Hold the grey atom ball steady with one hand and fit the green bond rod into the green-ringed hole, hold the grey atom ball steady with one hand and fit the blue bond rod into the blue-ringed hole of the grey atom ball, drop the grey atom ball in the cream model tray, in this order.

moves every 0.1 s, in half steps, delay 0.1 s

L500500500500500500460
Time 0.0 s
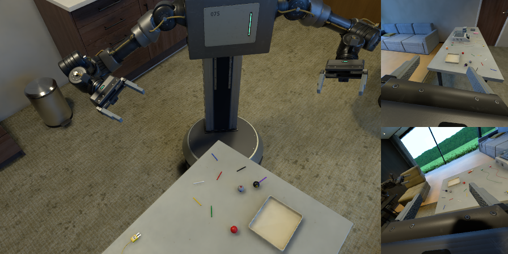C548 R443646410584512448446523419110e385672499 L610652421457519412416527546110e682665522

L492504495503498501460
L482510490506498499460
L464522479512496500460
L447534469517492501460e475514396
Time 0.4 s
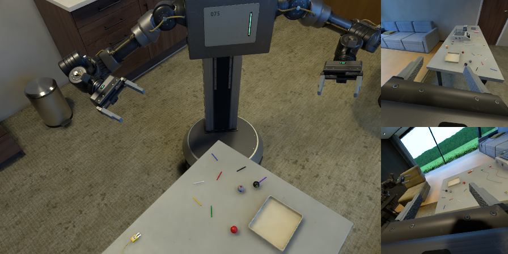C548 R443646410584512448446523419110e385672499 L608654419459522412415526546087e682664518

L435542462521490499460e456512365
L428546457524490497468
L422548456527488498500
R498500501 L421548454527488498500e431442343
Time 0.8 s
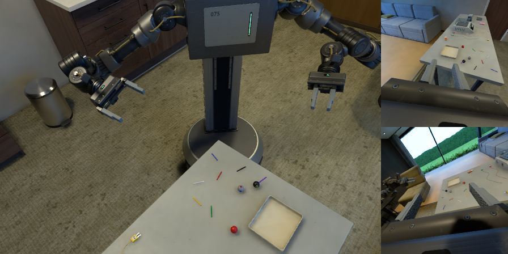C548 R444646410584512448446523419110e385672499 L594663411465535413412519544034e673667493

L421548454527488498500e429416354
L422550456527488498500e422406370
L423550457527488498500e412408385
L423550457528488497500e404412399
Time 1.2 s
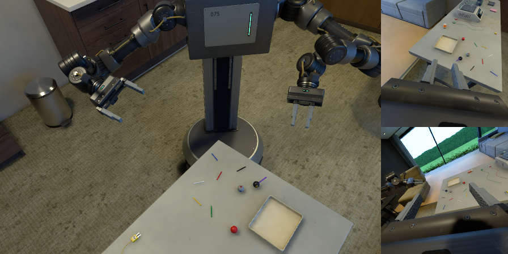C548 R443646410584512448446523419110e385672499 L577673402473551418409513539034e658653463

L420550457529486499500e400418411
L421550458528488500500e399426432
L421550458528488500500e400430441
L421550458528488500500e393434450
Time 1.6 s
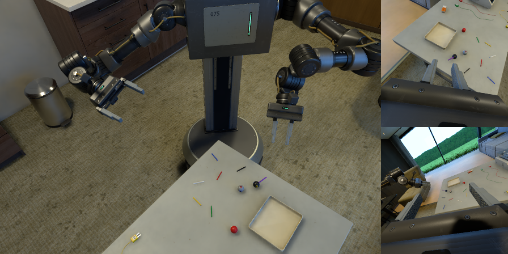C548 R443646410584512448446523419110e385672499 L560683392480566428406507532034e638636445

L420548460527488498500e385452457
L418548461527488498500
L418548461526488501500
L422550463526490501500
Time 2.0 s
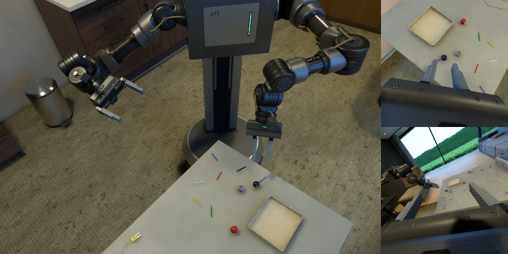C548 R443646410584512448446523419110e385672499 L544693383488579440403503524034e614627436

L433540470522492501500
L450528479517494501500
L468518489511496503500
L486510497
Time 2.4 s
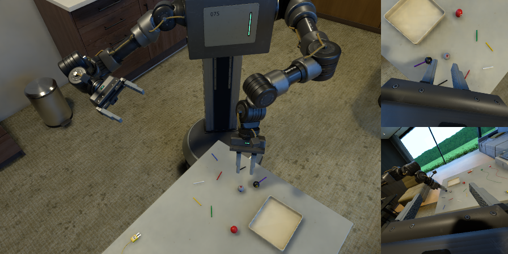C548 R443646410584512448446523419110e385672499 L532700377492587451402501518034e594630434

hold
hold
hold
L498508497
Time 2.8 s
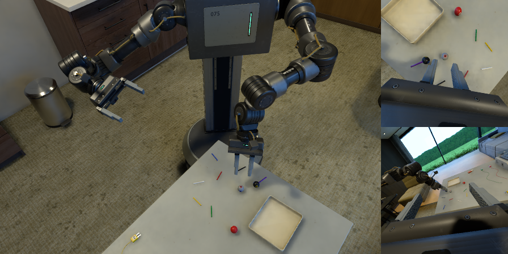C548 R443646410584512448446523419110e385672499 L531701377491587452402500518034e592631434

L498518492500502500500
L495532484
L496540477500502500500
L496544477500502500500
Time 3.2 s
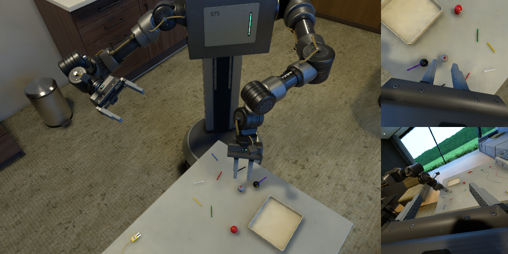C548 R443646410584512448446523419110e385672499 L530706375491587452402500519034e591633435

L497542479
L497534483
L497524488
L498514492
